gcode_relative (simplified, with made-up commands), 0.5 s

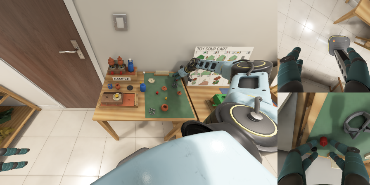R 493 -612 27, 44 2 -90, -2 100 1, 30, tips 19 -23 131, 19 23 132, -19 23 131, -19 -24 131. L 292 329 259, 0 0 -100, 0 -100 0, 112, tips 19 66 131, 19 -66 131, -19 -66 131, -19 66 131. Base. Head -28 53. Camera 118 -36 593, 53 -29 -80, -47 -88 0

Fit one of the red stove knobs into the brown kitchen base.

T1 G91 G1 X0.2 Y2.1 Z1.0 A0.0 B0.0 C0.0 S30.1
